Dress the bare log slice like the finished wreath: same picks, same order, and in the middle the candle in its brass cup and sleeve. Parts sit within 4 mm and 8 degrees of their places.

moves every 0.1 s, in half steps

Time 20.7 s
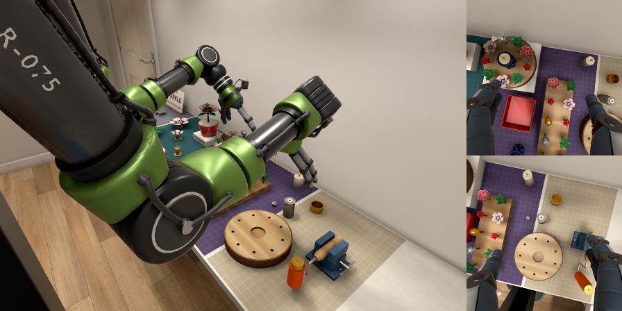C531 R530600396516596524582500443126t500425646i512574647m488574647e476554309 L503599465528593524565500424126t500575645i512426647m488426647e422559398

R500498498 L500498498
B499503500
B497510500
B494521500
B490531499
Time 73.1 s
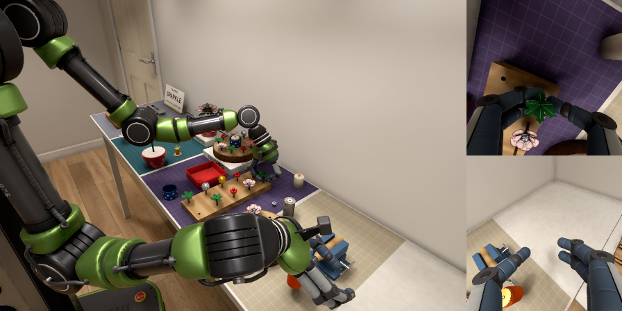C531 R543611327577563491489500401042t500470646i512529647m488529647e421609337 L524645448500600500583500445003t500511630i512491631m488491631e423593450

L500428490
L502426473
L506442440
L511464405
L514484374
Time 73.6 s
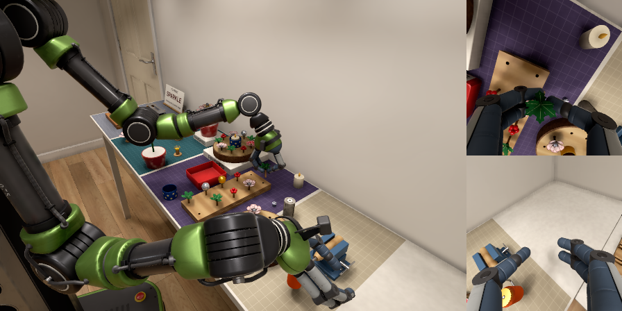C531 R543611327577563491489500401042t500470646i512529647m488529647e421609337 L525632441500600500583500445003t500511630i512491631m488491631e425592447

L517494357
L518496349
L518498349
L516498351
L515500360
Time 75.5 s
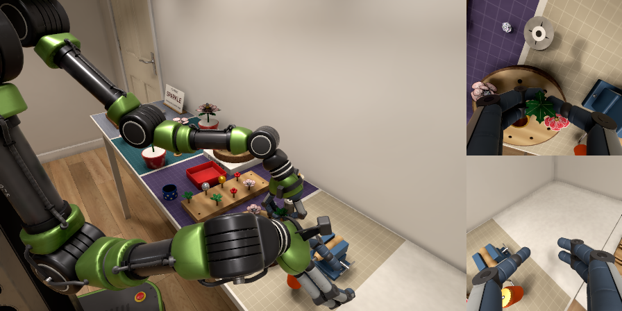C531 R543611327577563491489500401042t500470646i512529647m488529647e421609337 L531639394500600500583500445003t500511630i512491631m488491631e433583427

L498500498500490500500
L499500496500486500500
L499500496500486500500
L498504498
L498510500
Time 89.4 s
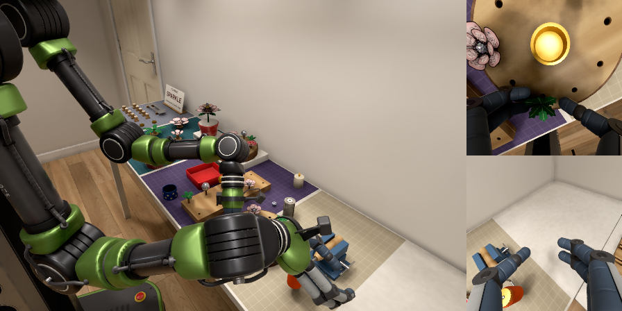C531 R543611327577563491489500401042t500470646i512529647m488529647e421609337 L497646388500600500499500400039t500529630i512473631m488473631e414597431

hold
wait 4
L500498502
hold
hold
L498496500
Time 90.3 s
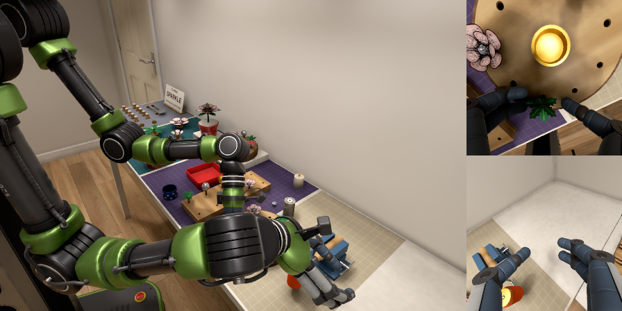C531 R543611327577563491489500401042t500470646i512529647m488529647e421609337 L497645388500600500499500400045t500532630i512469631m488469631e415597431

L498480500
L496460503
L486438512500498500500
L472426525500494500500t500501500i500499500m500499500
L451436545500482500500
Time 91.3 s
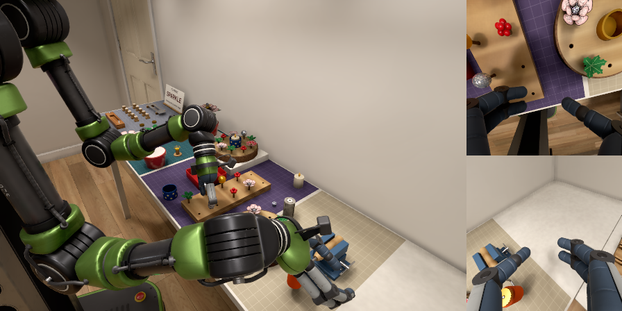C531 R543611327577563491489500401042t500470646i512529647m488529647e421609337 L477632407501600500531499405047t500533630i512469631m488469631e395607440

L394502595500450502500
L407506584502454502500
L429518562502466500500
L454530540
L475530520
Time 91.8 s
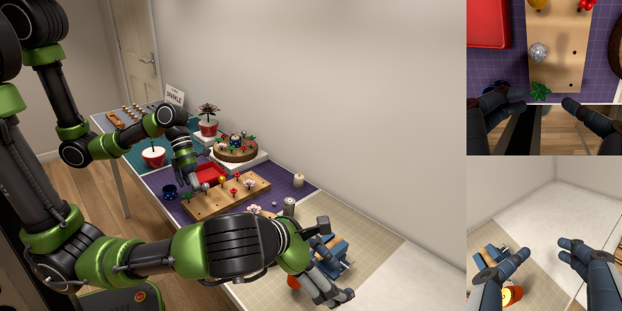C531 R543611327577563491489500401042t500470646i512529647m488529647e422609337 L462635420501600500553500415047t500533630i512469631m488469631e373610445

hold
hold
L496502503
hold
hold
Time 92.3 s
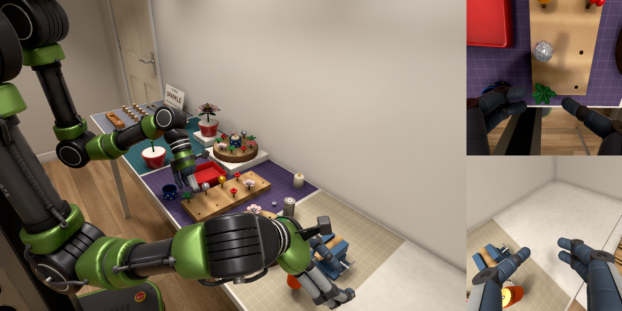C531 R543611327577563491489500401042t500470646i512529647m488529647e422609337 L461637421500600500554500416047t500533630i512469631m488469631e371610445

hold
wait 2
L498512500
L498526500
L498538500
L498544500
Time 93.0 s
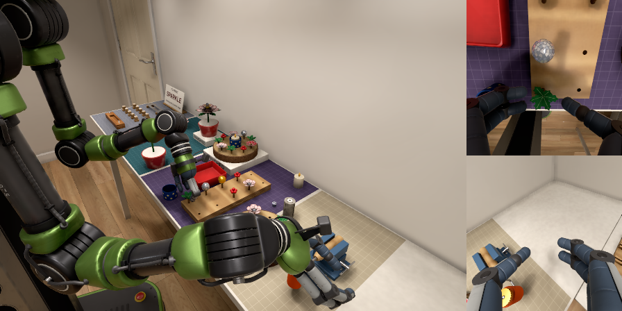C531 R543611327577563491489500401042t500470646i512529647m488529647e422609337 L461640421500600500554500416047t500533630i512469631m488469631e370610445

L498540500
L498534500
L498520500500500500500
hold
L498504500
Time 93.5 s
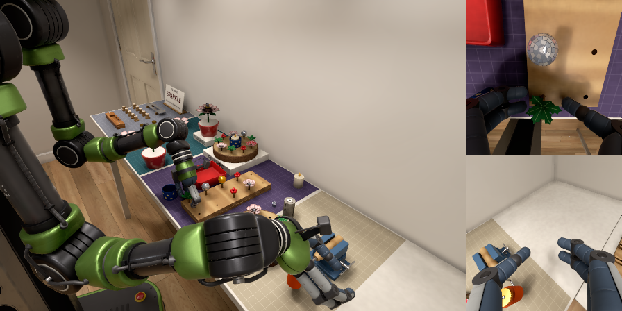C531 R543611327577563491489500401042t500470646i512529647m488529647e422609337 L461646421500600500554500416047t500533630i512469631m488469631e368610445

Lt500497500i500504500m500504500
Lt500496500i500505500m500505500
Lt500495500i500505500m500505500
Lt500494500i500505500m500505500
Lt500494500i500505500m500505500
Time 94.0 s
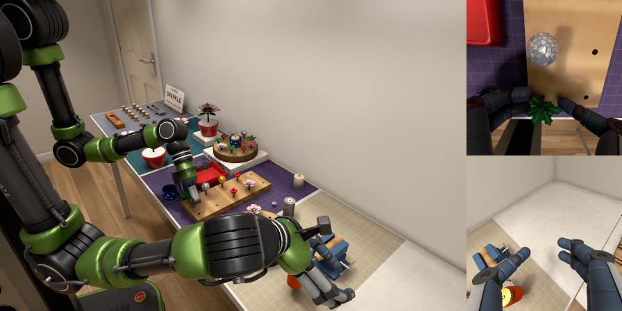C531 R543611327577563491489500401042t500470646i512529647m488529647e422609337 L461647421500600500554500416036t500527630i512474631m488474631e368611445

Lt500494500i500505500m500505500
Lt500494500i500505500m500505500
Lt500494500i500505500m500505500
Lt500494500i500505500m500505500
Lt500494500i500505500m500505500
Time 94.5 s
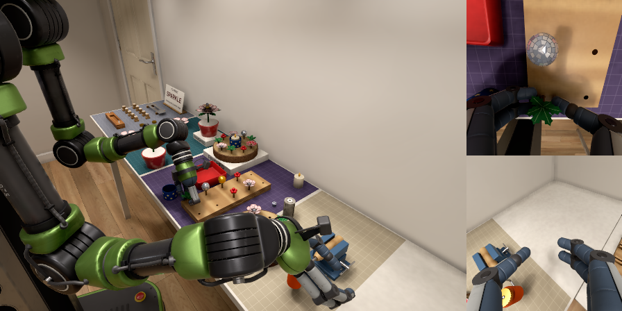C531 R543611327577563491489500401042t500470646i512529647m488529647e422609337 L461647421500600500554500416019t500518630i512482631m488482631e368611445

Lt500494500i500505500m500505500
Lt500495500i500505500m500505500
Li500505500m500505500
Lt500499499i500501499m500501499
Lt500496498i500502499m500502499
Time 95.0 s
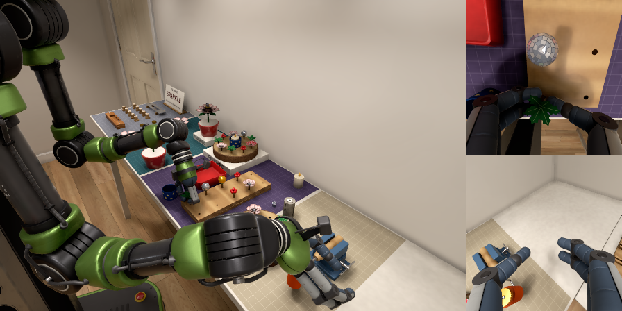C531 R543611327577563491489500401042t500470646i512529647m488529647e422609337 L461647421500600500554500416006t500511629i512488630m488488630e368611445

Lt500499499i500501500m500501500
Lt500497499i500502500m500502500
Lt500496498i500503499m500503499
Li500504498m500504498
Lt500503502i500501501m500501501
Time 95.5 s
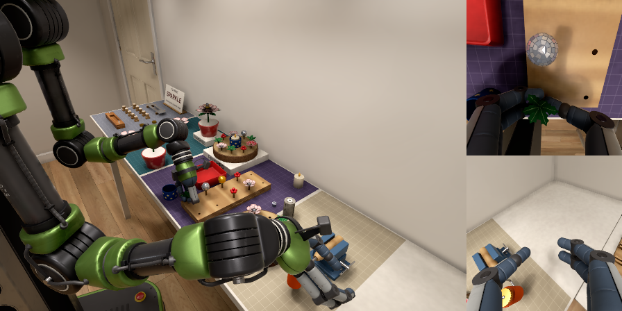C531 R543611327577563491489500401042t500470646i512529647m488529647e422609337 L461647421500600500554500416000t500507627i512492629m488492629e368611445

hold
Lt500504502
hold
L498496500t500501500
L498490500t500499500
L498478500t500499500
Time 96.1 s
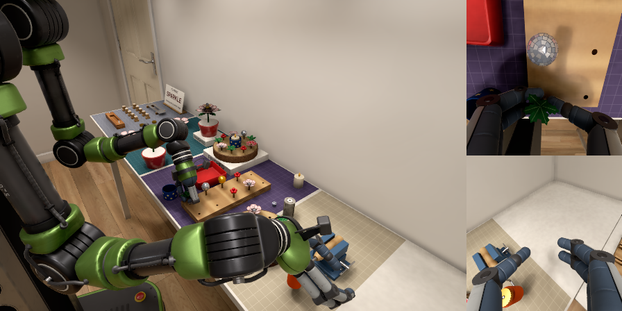C531 R543611327577563491489500401042t500470646i512529647m488529647e422609337 L461647421500600500554500416004t500511630i512491631m488491631e368611445

L498460500
L498442500
L501426496
L508420489
L529432469
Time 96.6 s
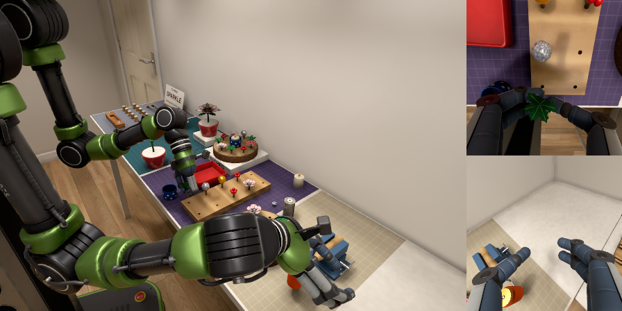C531 R543611327577563491489500401042t500470646i512529647m488529647e422609337 L462635420500600500554500416003t500510630i512491631m488491631e372610445

L550450447
L573470425
L588484408
L598492397
L602496392
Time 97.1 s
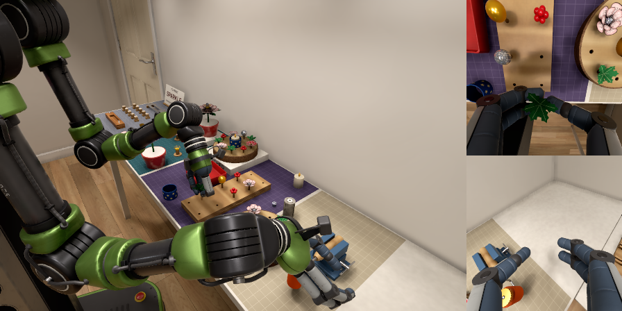C531 R543611327577563491489500401042t500470646i512529647m488529647e422609337 L476629406500600501554501416003t500510630i512491631m488491631e390608440

L604496392
L604498392
L604498392
L602498392
L595500401
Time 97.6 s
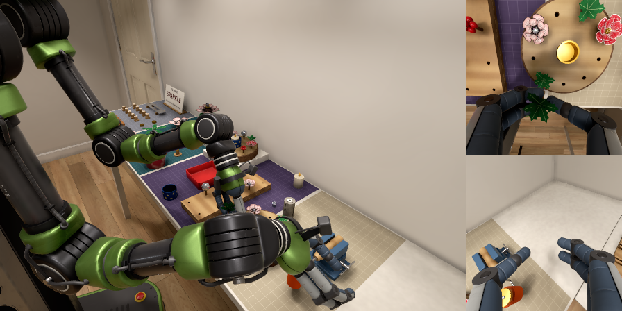C531 R543611327577563491489500401042t500470646i512529647m488529647e421609337 L495629387499600501554501416003t500510630i512491631m488491631e411599429

L585508411
L566526432
L545542452
L524552476
L511552490
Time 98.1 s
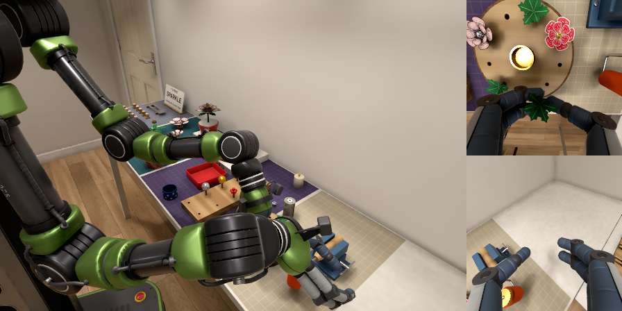C531 R543611327577563491489500401042t500470646i512529647m488529647e421609337 L510634371499600501554501416003t500510630i512491631m488491631e422590421

L502538498
hold
hold
hold
hold
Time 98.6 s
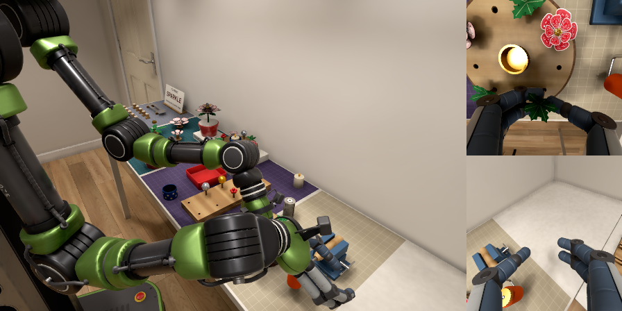C531 R543611327577563491489500401042t500470646i512529647m488529647e421609337 L511639371500600500554500416003t500510630i512491631m488491631e422590421

hold
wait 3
L498500500500502500500
L498500498500504500500
L498500498500506500500
L498502498500506500500
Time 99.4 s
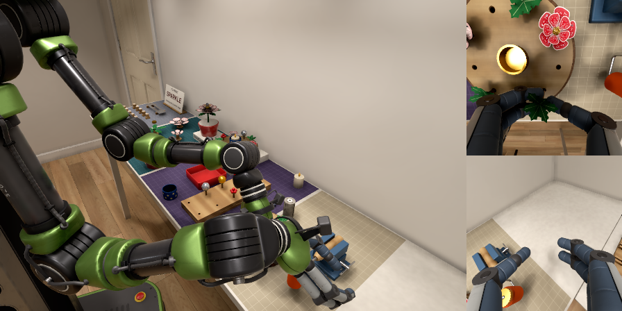C531 R543611327577563491489500401042t500470646i512529647m488529647e421609337 L511640371500600500552500415003t500510630i512491631m488491631e423589421

L498506500500506500500
L498510500
L498516500
L500520498
L500524498
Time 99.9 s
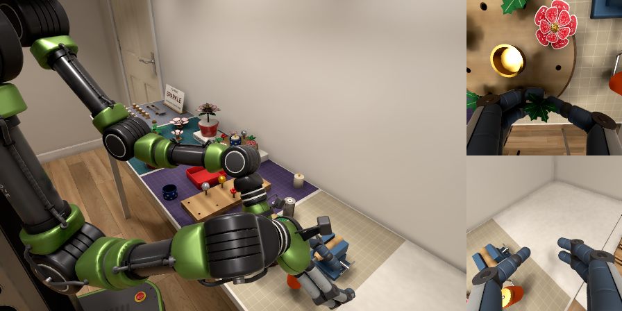C531 R543611327577563491489500401042t500470646i512529647m488529647e421609337 L511643370500600501550501414003t500510630i512491631m488491631e423589421

L500524498
L498518498
hold
hold
L498500500
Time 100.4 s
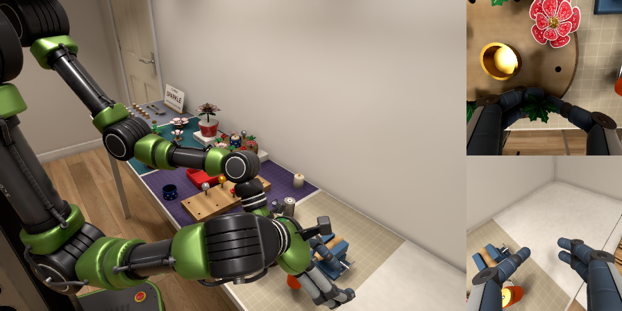C531 R543611327577563491489500401042t500470646i512529647m488529647e421609337 L511646370500600500550501413003t500510630i512491631m488491631e423589421

hold
hold
hold
Lt500504500i500496500m500496500
Lt500512500i500488500m500488500
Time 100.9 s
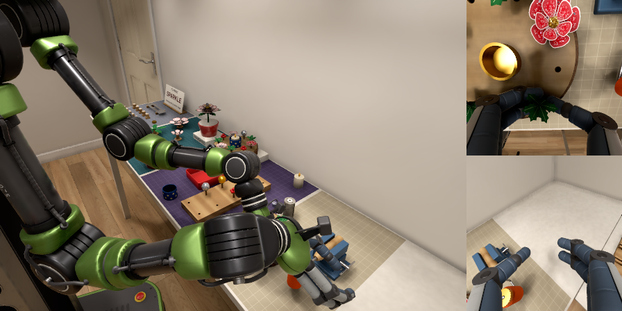C531 R543611327577563491489500401042t500470646i512529647m488529647e421609337 L511646370500600501550501413007t500513630i512489631m488489631e423589420

L498496502t500520500i500480500m500480500
Lt500517500i500482500m500482500
hold
hold
hold
hold
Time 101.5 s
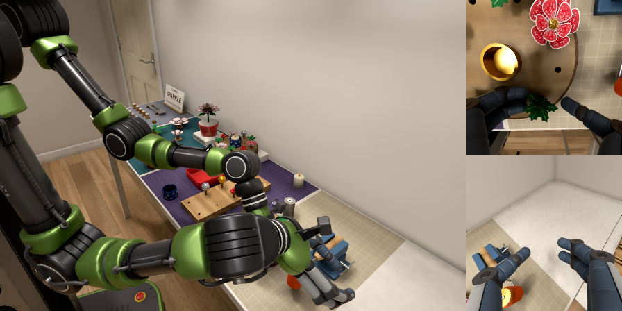C531 R543611327577563491489500401042t500470646i512529647m488529647e421609337 L511646370500600501550501413046t500532630i512469631m488469631e423589421

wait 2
L496498503
hold
L497496505
hold
L496494503
L496484501
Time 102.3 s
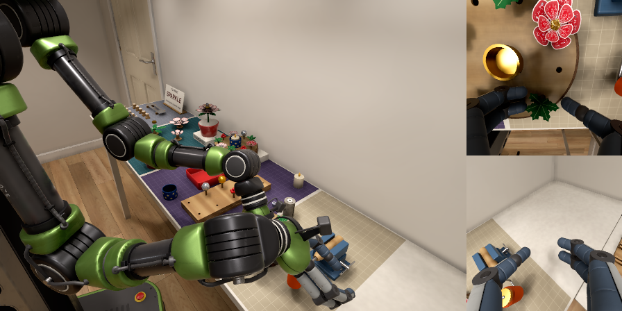C531 R543611327577563491489500401042t500470646i512529647m488529647e421609337 L511645370500600501550501413046t500532630i512469631m488469631e423589421

L498468500
L498446500
L498430500
L498432502
L496444503
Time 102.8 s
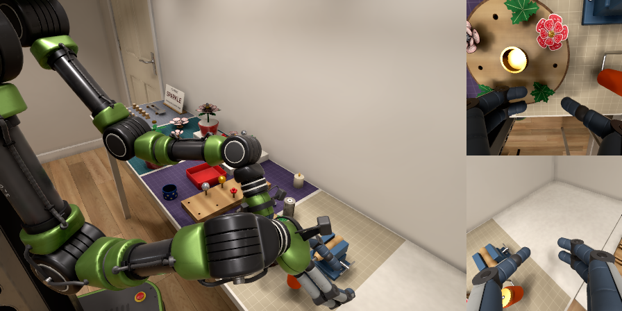C531 R543611327577563491489500401042t500470646i512529647m488529647e421609337 L511635370500600500550500413046t500532630i512469631m488469631e423589421

L496466503
hold
L498492500
hold
hold
hold
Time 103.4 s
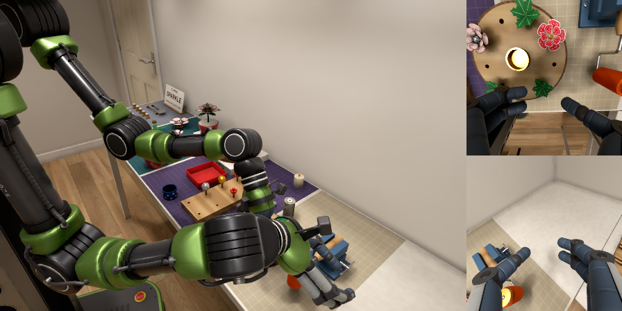C531 R543611327577563491489500401042t500470646i512529647m488529647e421609337 L511632370500600501550501413046t500532630i512469631m488469631e424588420

hold
Lt500506505i500495505m500495505
Lt500520514i500482514m500482514
Lt500533515i500468515m500468515
Lt500532510i500465509m500465509
hold
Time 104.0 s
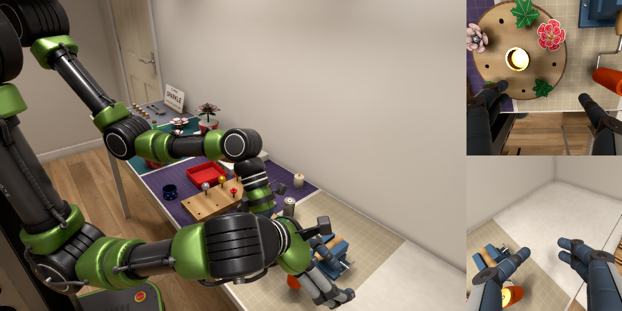C531 R543611327577563491489500401042t500470646i512529647m488529647e421609337 L511632370500600501550501413119t500568646i512431647m488431647e424588420

Lt500511499
Lt500505499
hold
L496496503
L496480503
L497464507
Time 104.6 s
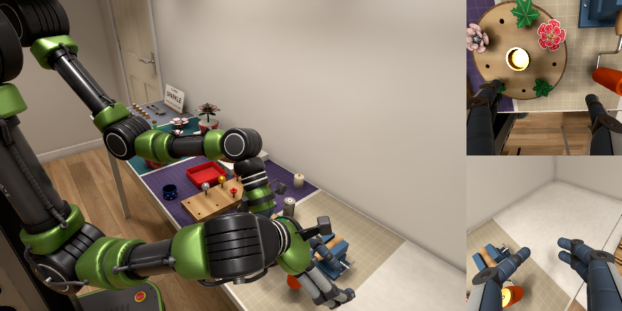C531 R543611327577563491489500401042t500470646i512529647m488529647e421609337 L511631370500600501550501413126t500575645i512426647m488426647e424588420

L492450528
L485450555t500496500i500504500m500504500
L476462589t500488500i500512500m500512500
L470478614t500488500
L467490629t500489499i500510499m500510499
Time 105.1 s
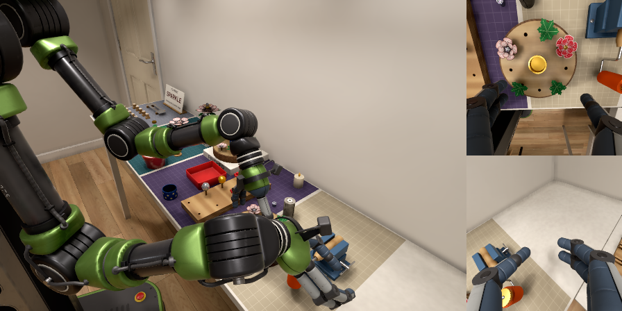C531 R543611327577563491489500401042t500470646i512529647m488529647e421609337 L508623382500600500550500414111t500565646i512437647m488437647e421592426

L466496635t500489499i500510499m500510499
L466498635t500489500i500511500m500511500
L466498635t500488500i500512500m500512500
L466498635500502500500t500487500i500512500m500512500
L466502635t500488500i500512500m500512500
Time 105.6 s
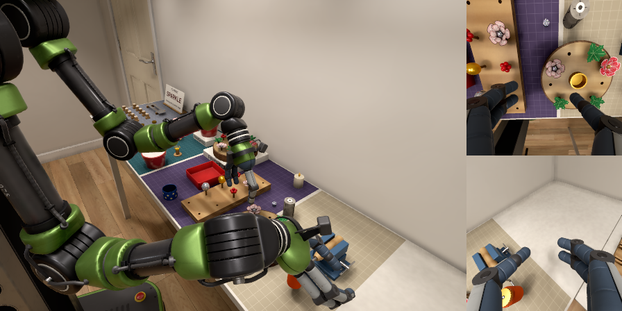C531 R543611327577563491489500401042t500470646i512529647m488529647e421609337 L503623406500600500550500413081t500549645i512451647m488451647e414599437

L468514623t500488500i500512500m500512500
L471528604t500488500i500512500m500512500
L480540572500500502500t500488500i500512500m500512500
L487542543t500488500i500512500m500512500
L493530519t500493500i500508500m500508500
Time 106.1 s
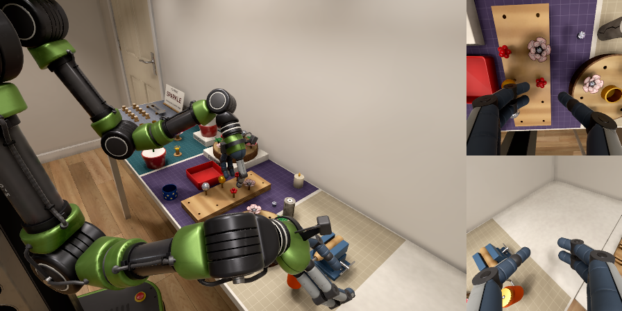C531 R543611327577563491489500401042t500470646i512529647m488529647e421609337 L497628427500600500549500413040t500528646i512471647m488471647e407602444

Lt500491498i500507499m500507499
L498506502t500497500i500503500m500503500
Lt500493498i500505499m500505499
Lt500483494i500514496m500514496
Lt500498500i500502500m500502500
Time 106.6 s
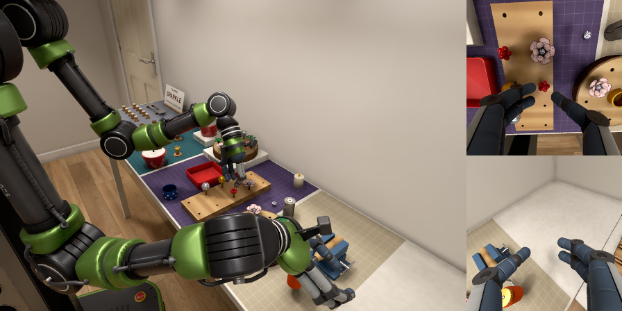C531 R543611327577563491489500401042t500470646i512529647m488529647e421609337 L497630428500600500549500413017t500516643i512481645m488481645e407602445

Lt500506503
hold
Li500497501m500497501
hold
Lt500501500
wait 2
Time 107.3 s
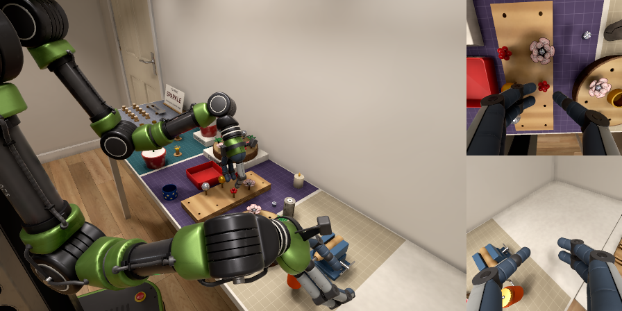C531 R543611327577563491489500401042t500470646i512529647m488529647e421609337 L497630428500600500550500413026t500522646i512479646m488479646e407602445

L498512500
L498524502
L496536503
L496540503
L498536500500500498500
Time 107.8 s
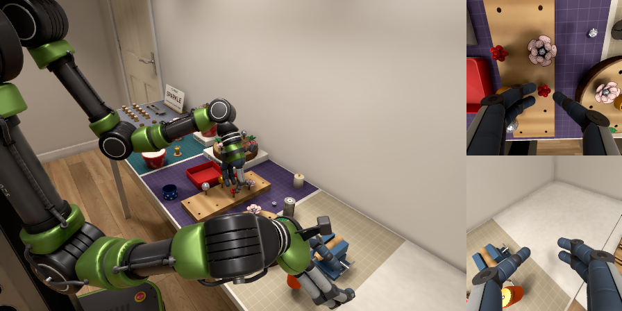C531 R543611327577563491489500401042t500470646i512529647m488529647e421609337 L497636428499600500550500413026t500522646i512479646m488479646e406603445

L498530500
L498520500
hold
hold
Lt500495500i500504500m500504500
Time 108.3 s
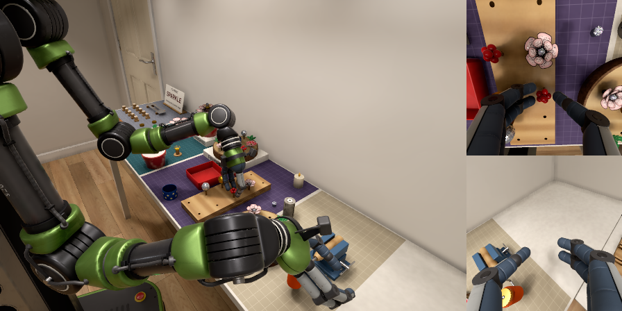C531 R543611327577563491489500401042t500470646i512529647m488529647e421609337 L497639428500600500550500413026t500522646i512479646m488479646e404603445

hold
Lt500495500i500505500m500505500
Lt500494500i500505500m500505500
Lt500499500i500505500m500499500
Lt500497498i500501499m500502499
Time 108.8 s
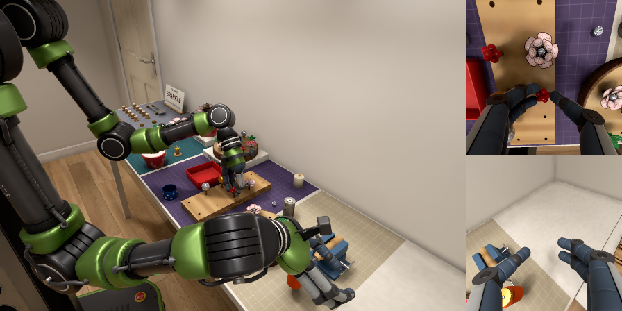C531 R543611327577563491489500401042t500470646i512529647m488529647e421609337 L497639428500600500550500413017t500517646i512484647m488482647e404603445

Lt500495497i500502498m500504498
Lt500496498i500501499m500503499
Li500502499m500503499
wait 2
L498480500
L498460500
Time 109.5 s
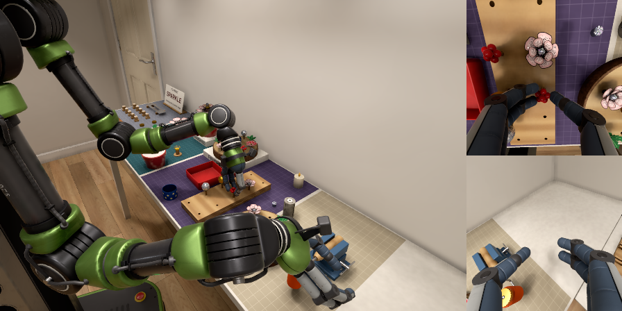C531 R543611327577563491489500401042t500470646i512529647m488529647e421609337 L497639428500600500550500413017t500517645i512483646m488483646e404603445

L498438500
L499428496
L502430477i500503499m500504499
L506442452
L511462419
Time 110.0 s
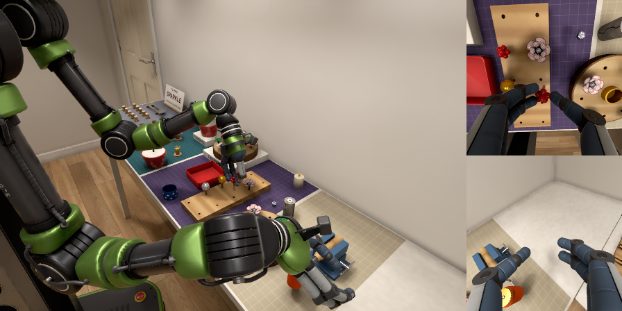C531 R543611327577563491489500401042t500470646i512529647m488529647e421609337 L498627425500600500550500413017t500517645i512483646m488483646e408602444

L513478394
L515494382t500496499
L516504386
L511522409
L508538436
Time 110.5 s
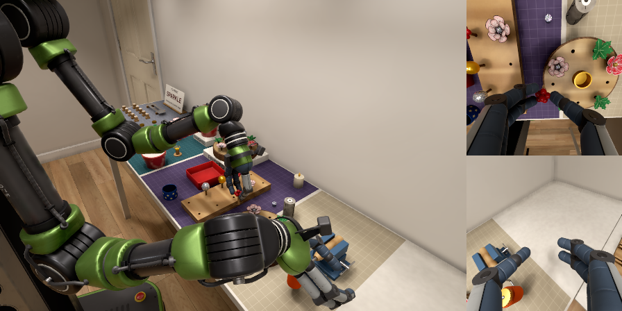C531 R543611327577563491489500401042t500470646i512529647m488529647e421609337 L501626404500600500550500413017t500517645i512483646m488483647e413599436

L502546463
L499546484
L497532494
L498518498
L498506500
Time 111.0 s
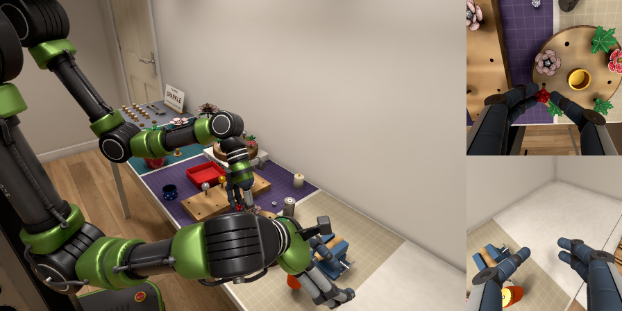C531 R543611327577563491489500401042t500470646i512529647m488529647e421609337 L502633400500600500550500413017t500517645i512483646m488483647e412599435

hold
hold
hold
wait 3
L498498500502506502500
L500498498505510503500
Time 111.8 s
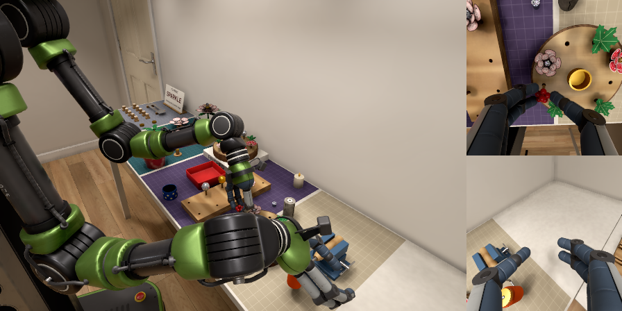C531 R543611327577563491489500401042t500470646i512529647m488529647e421609337 L502634400500600500549500413017t500517645i512483646m488483647e412599435

L499498496507514505500
L499500496507514505500
L498504498507512503500
L498508500
L498514502
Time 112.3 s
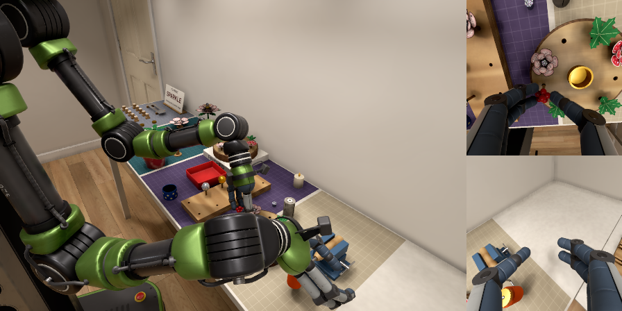C531 R543611327577563491489500401042t500470646i512529647m488529647e421609337 L502635399497600505541505409017t500517645i512483646m488483647e414598434

L498520502
L498524500
L498524500
L498518500
hold
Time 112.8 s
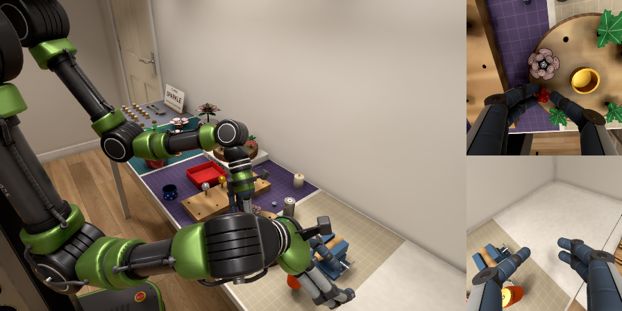C531 R543611327577563491489500401042t500470646i512529647m488529647e421609337 L502639399497600505541506409017t500517645i512483646m488483647e414598434

hold
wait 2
Lt500498500i500502500m500502500
Lt500499500i500501500m500501500
Lt500501500i500498500m500499500
Lt500503500i500497500m500497500
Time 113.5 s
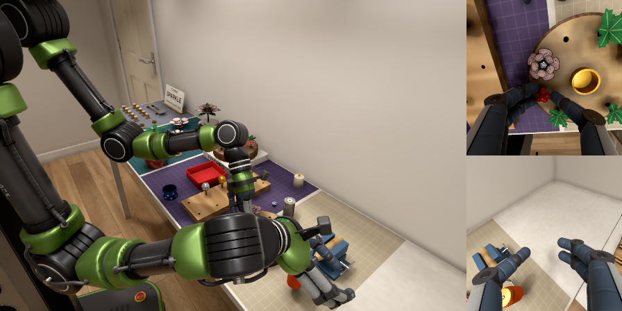C531 R543611327577563491489500401042t500470646i512529647m488529647e421609337 L502639399498600505541505409019t500518646i512482646m488482647e414598434

hold
hold
Lt500502500
hold
L496490503
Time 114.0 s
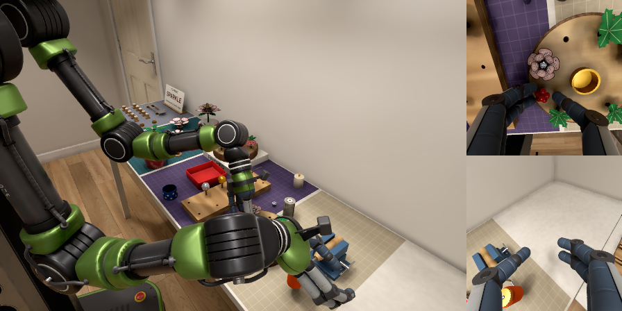C531 R543611327577563491489500401042t500470646i512529647m488529647e421609337 L502639399498600505541505409024t500521646i512480647m488479647e414598434

L496474503
L493452507
L486430514
L471426531t500502500i500498500m500499500
L450438555498500498500
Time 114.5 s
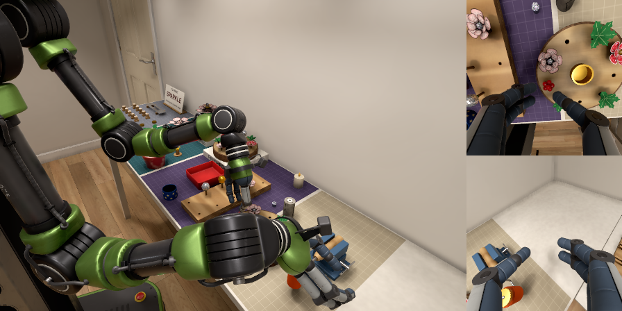C531 R543611327577563491489500401042t500470646i512529647m488529647e421609337 L500629402498600505541505409026t500522646i512479647m488479647e414598434

L432460576496502499500
L420480592496502499500
L413490600496502499500
L411496602
L415502597496500499500
